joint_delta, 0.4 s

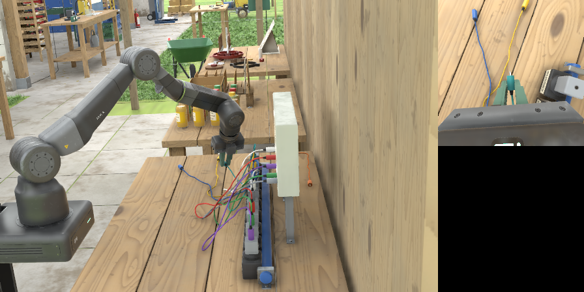R joints -40 65 48 27 62 -86, 573 468 87, -18 38 -91, 91 41 -1, 15. Torso joints 503. Base. Camera 742 -1509 794, -9 95 -31, 100 7 -7

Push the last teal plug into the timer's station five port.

R494361629397460797485
